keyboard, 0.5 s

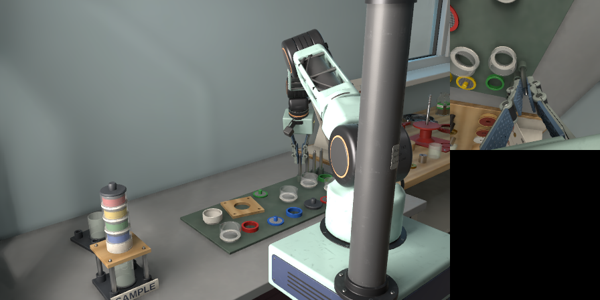R 241 560 1465, 9 95 31, -96 0 29, 11. Base. Camera 1436, -1 34 94, 100 3 0

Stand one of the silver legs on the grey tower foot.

> a44 r62 s20 q4 x3
